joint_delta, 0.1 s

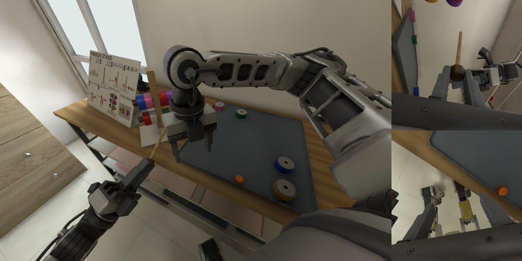R joints 94 37 -82 122 -77 99 87, 324 -112 139, -8 -4 -100, -2 -100 4, 76. L joints 1 39 -42 120 -6 21 -60, 352 11 110, 43 -84 33, -26 23 94, 22. Torso joints 334. Base. Head -23 42. Camera 117 -32 414, 69 -29 -67, -39 -92 0

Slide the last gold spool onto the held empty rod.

R475557513531512497385500 L500500500500500500500478 B500500500
